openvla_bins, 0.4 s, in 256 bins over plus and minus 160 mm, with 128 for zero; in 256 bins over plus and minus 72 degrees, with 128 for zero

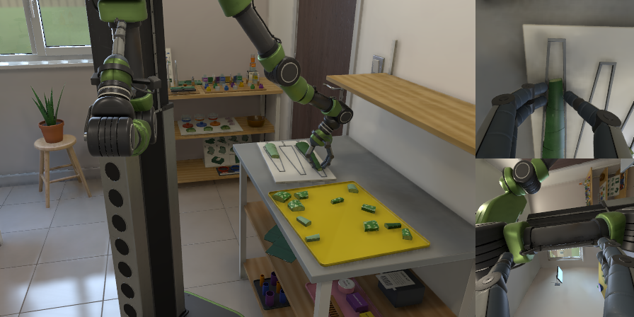R -248 -215 905, -10 -52 85, -6 86 51, 126, tips 0 -75 146, 12 74 147, -12 74 147. L 339 24 1725, -1 92 39, -100 2 -5, 25, tips 0 22 145, 12 -20 147, -12 -19 146. Base. Camera 1530, 0 -92 -39

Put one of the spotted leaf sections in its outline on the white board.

128 128 128 128 128 128 255 128 128 128 128 128 128 128 128 128 104 126 89 128 140 132 93 128 136 128 128 118 128 128 118 128 128 128 128
